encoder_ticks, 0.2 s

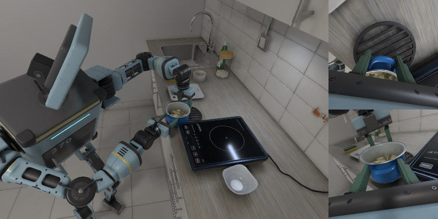R joints 90 -17 -85 75 -116 12 -2, 375 388 81, 1 99 -11, 100 -1 1, 62. L joints 120 98 -84 115 -92 91 106, 378 535 68, 15 5 -99, 99 -2 15, 52. Torso joints 403. Camera 778 -220 753, -45 62 -64, 81 59 0
3075,1853,1086,2897,724,2181,2023,62,3419,3161,1089,3352,1004,3087,3254,52,403

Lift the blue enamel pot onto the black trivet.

3075,1854,1087,2899,722,2184,2024,82,3418,3158,1089,3350,1005,3091,3253,42,403
